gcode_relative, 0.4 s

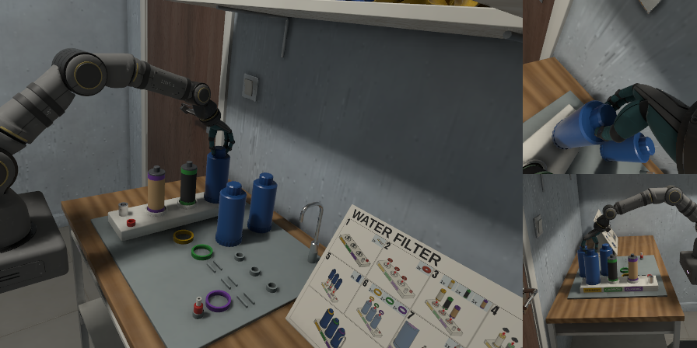R 663 91 221, 0 0 -100, 100 5 0, 34, tips 11 16 104, 20 63 105, 5 62 105. Base. Camera 66 -805 608, 61 69 -39, 78 -62 12

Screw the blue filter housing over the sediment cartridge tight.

G91 G1 X0.6 Y0.0 Z-0.3 A-0.3 B-0.3 C-25.6 S18.7
